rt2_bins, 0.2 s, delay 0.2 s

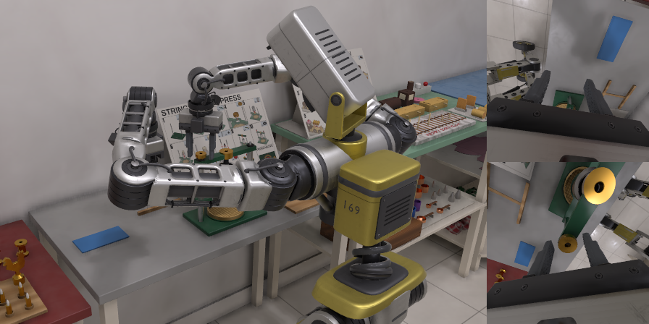R 426 129 232, 0 0 -100, -79 -61 0, 50. L 384 332 231, 0 0 -100, 100 -6 0, 59. Base. Camera -699 970 854, 68 -60 -42, -65 -76 3

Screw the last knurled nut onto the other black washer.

0 149 105 132 128 128 145 129 128 128 128 128 128 128 119 128 128 128
